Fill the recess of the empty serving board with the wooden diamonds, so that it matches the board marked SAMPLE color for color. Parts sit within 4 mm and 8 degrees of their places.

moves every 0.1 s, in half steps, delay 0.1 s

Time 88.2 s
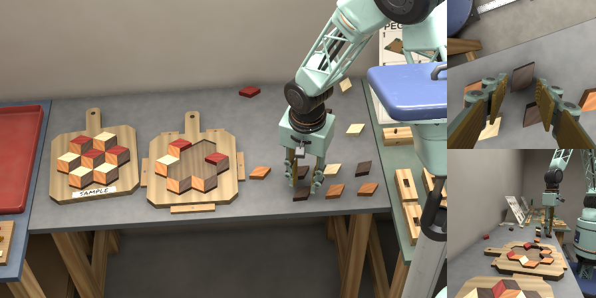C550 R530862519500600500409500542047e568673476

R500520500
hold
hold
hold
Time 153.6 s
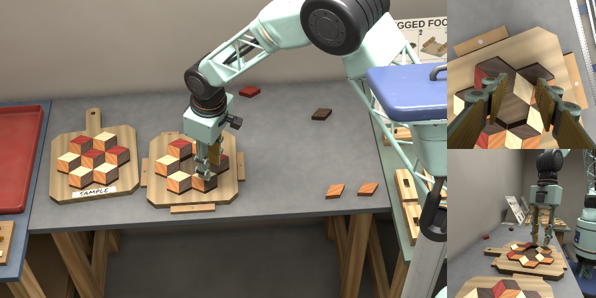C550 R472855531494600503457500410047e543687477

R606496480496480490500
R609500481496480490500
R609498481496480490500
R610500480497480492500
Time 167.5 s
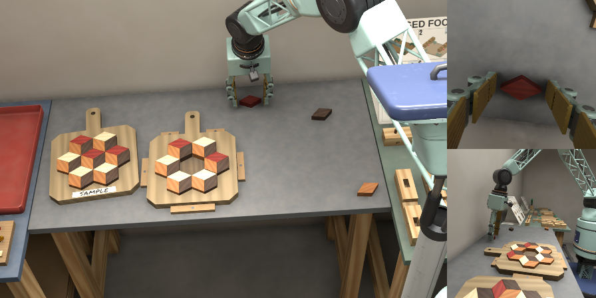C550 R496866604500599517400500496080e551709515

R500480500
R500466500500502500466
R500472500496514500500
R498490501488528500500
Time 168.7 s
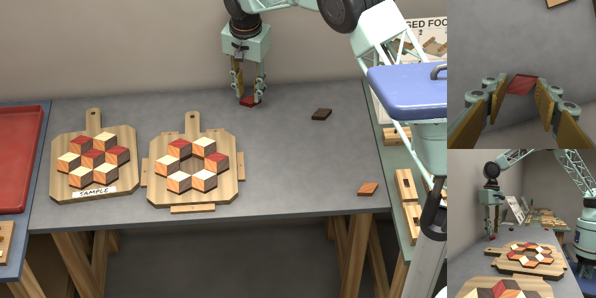C550 R496860605500600500411500545046e552714521

R496500498500534500500
R498500497500536500500
R498500497500536500500
R498500497500534500500
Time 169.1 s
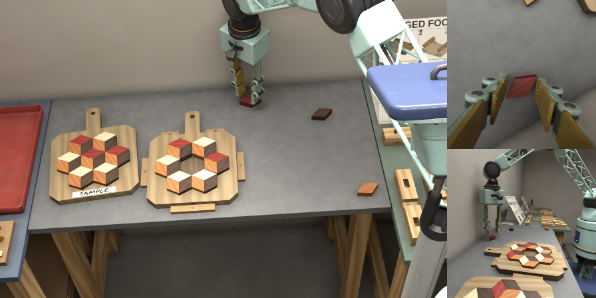C550 R495860604500600500428500570046e551714520

R496500498500526500500
R497500499500518500500
R500500500500510500500
hold
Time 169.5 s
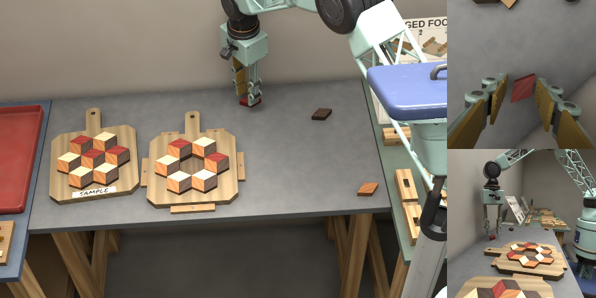C550 R494860604500600500441500581046e551714520

hold
R500516504
R501530509500498500500
R501532509
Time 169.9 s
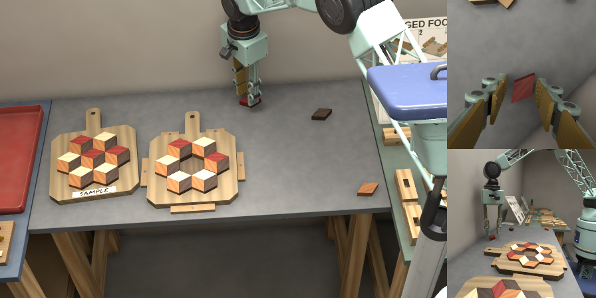C550 R494862604500600500442500582046e551716522

R499518503
R498506501
hold
hold
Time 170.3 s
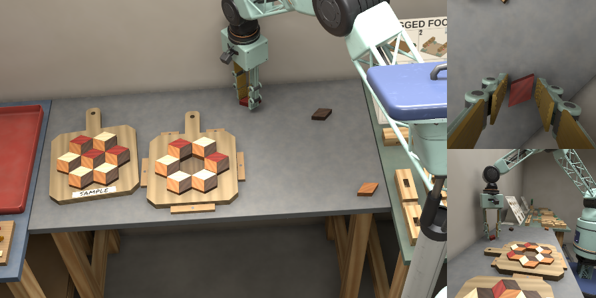C550 R494866605500600500442500581046e550718523

R500500500500500500479
hold
hold
hold
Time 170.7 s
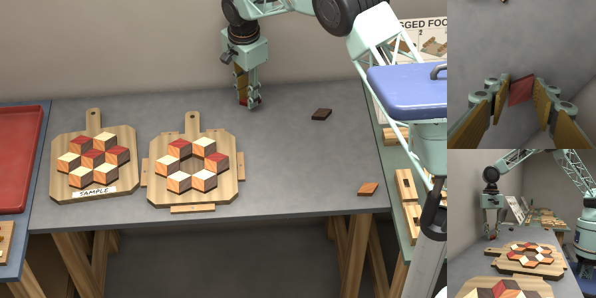C550 R494866605500600500442500581034e550718523

hold
hold
R499476498
R497454495
R484444475
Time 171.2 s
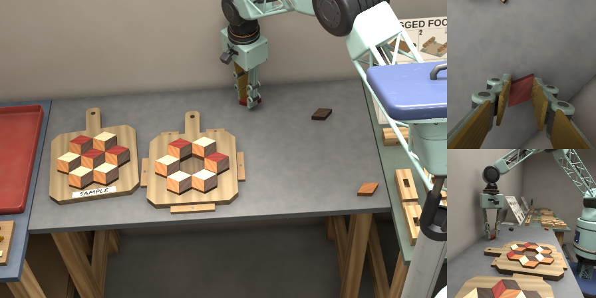C550 R494863605500600500442500581033e551715521

R467456455500502500500
R452470436
R447480427499502498500
R443492422
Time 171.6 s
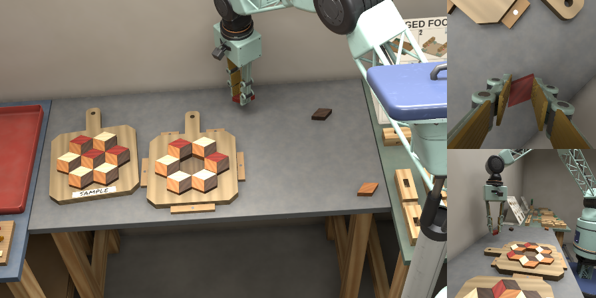C550 R487854594500600501443499582033e547708512

R442496420498502501500
R442500420498504501500
R443502422
R443500422
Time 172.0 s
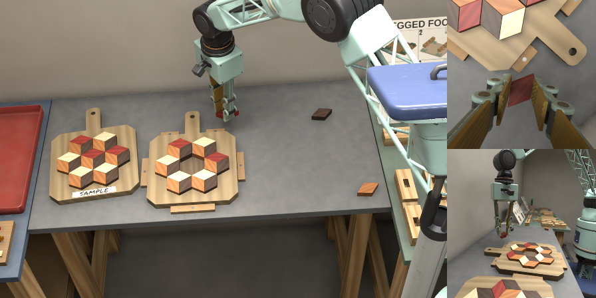C550 R474853577500600501445499583033e541705502

R442500420498502501500
R442500420
R443502422497502502500
R448506426497502502500
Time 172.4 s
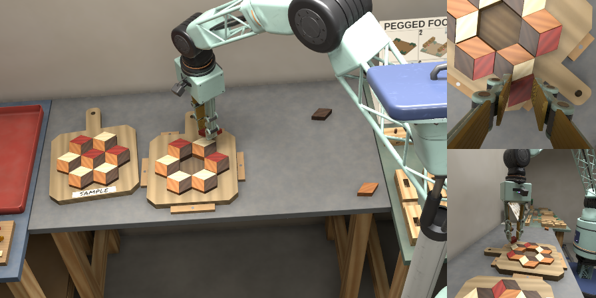C550 R462853560500600502445499584033e534703492

R452510431
R459514443498502501500
R470514460
R484508479
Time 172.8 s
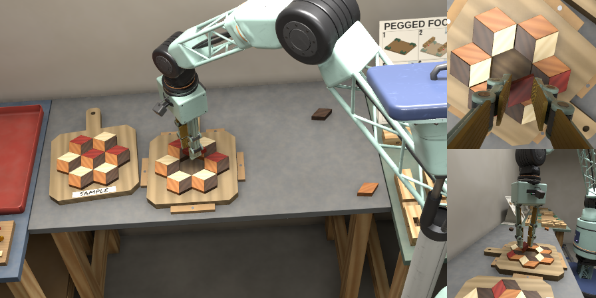C550 R453855547500600501447499585033e529703487

hold
hold
hold
R503502505485500507500
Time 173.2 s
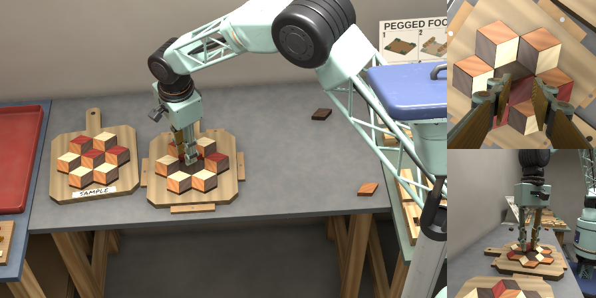C550 R451856545500600500447500585033e528703486

R505504508474500512500
R509508514479500511500
R506508510493502504500
R503510501513502494500
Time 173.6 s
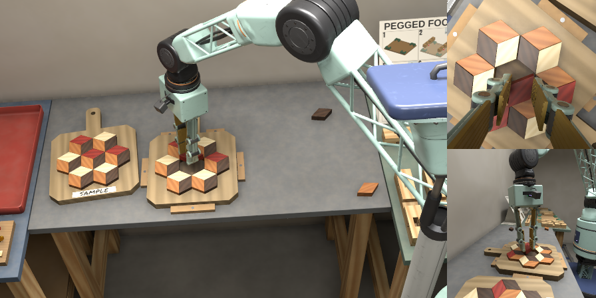C550 R452857546494599488447507584033e531706493

R500512493526500488500
R498512489536500496500
R502514492536500508500
R504510491527500513500
